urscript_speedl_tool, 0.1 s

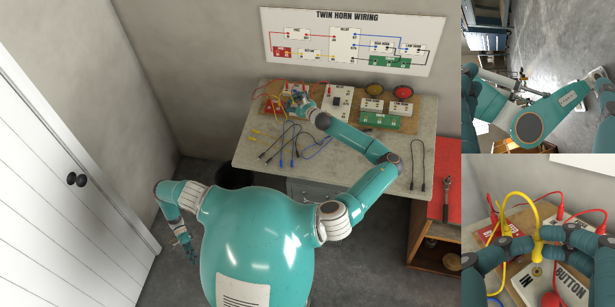R 34 1401 1224, -49 28 83, 85 -7 52, 5, tips 0 -12 129, 12 9 130, -12 10 130. L -478 1885 702, 40 38 -83, -21 93 32, 126, tips 0 75 145, 12 -74 147, -12 -74 147. Base. Camera 2340, -13 82 56, 99 16 0

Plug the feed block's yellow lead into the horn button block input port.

speedl(in_tool([-0.024, -0.003, 0.014, 0.00, 0.00, 0.00]), a=5) # right
rq_move(255) # right
set_thumb([0.000, 0.000, 0.000]) # right
set_index([0.000, 0.009, 0.002]) # right
set_middle([0.000, 0.000, 0.000]) # right
speedl(in_tool([0.000, 0.000, 0.000, 0.00, 0.00, 0.00]), a=5) # left
rq_move(0) # left
set_thumb([0.000, 0.000, 0.000]) # left
set_index([0.000, 0.000, 0.000]) # left
set_middle([0.000, 0.000, 0.000]) # left
set_base([0.000, 0.000, 0.00])
